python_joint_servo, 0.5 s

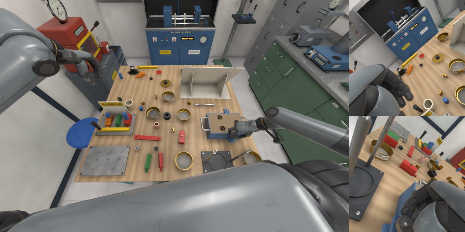R joints -38 80 4 111 115 -48 -81, 318 -422 958, 1 0 -100, 40 92 1, 32, tips 16 23 123, 26 71 125, 6 71 124, -13 40 63. L joints 38 74 -22 129 67 -79 41, 546 216 1286, 1 0 -100, -97 26 -1, 26, tips 16 -25 124, 25 -68 124, 6 -68 125, -13 -40 67. Torso joints 845. Base. Head -11 57. Camera 118 -14 1587, 54 -11 -84, -20 -98 0
right.servo_j([-0.657, 1.398, 0.070, 1.943, 2.005, -0.830, -1.415])
right.gripper.move(0.032)
right.move_thumb(0.016, 0.023, 0.123)
right.move_index(0.026, 0.071, 0.125)
right.move_middle(0.006, 0.071, 0.124)
right.move_ring(-0.013, 0.040, 0.063)
left.servo_j([0.656, 1.294, -0.376, 2.251, 1.165, -1.381, 0.723])
left.gripper.move(0.026)
left.move_thumb(0.016, -0.025, 0.124)
left.move_index(0.025, -0.068, 0.124)
left.move_middle(0.006, -0.068, 0.125)
left.move_ring(-0.013, -0.040, 0.067)
torso.move(0.845)
base.move(0.000, 0.000, 0.000)
head.move(-0.197, 0.990)

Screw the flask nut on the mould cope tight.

right.servo_j([-0.157, 1.336, -0.268, 1.796, 1.850, -1.474, -2.040])
right.gripper.move(0.031)
right.move_thumb(0.016, 0.024, 0.123)
right.move_index(0.026, 0.069, 0.125)
right.move_ring(-0.013, 0.040, 0.066)
left.servo_j([0.660, 1.293, -0.377, 2.250, 1.166, -1.384, 0.724])
left.move_thumb(0.017, -0.025, 0.124)
head.move(-0.195, 0.989)
